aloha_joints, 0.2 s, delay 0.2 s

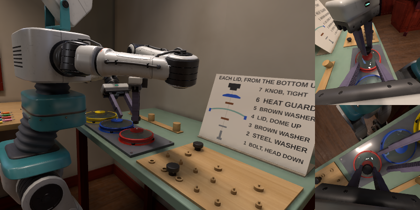R joints 82 59 -72 140 97 -101 -57, 290 -213 99, 0 -1 -100, 67 74 -1, 38. L joints 72 26 -84 123 73 -47 3, 300 -138 94, -5 -76 -64, -100 6 0, 60. Torso joints 361. Base. Camera -190 -850 308, 67 71 -19, 73 -68 4
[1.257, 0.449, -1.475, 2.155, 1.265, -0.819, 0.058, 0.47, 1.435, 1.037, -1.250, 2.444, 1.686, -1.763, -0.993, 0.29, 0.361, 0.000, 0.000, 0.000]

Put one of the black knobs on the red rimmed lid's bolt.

[1.257, 0.450, -1.475, 2.154, 1.266, -0.819, 0.057, 0.47, 1.378, 1.056, -1.285, 2.445, 1.598, -1.726, -1.024, 0.22, 0.361, 0.000, 0.000, 0.000]
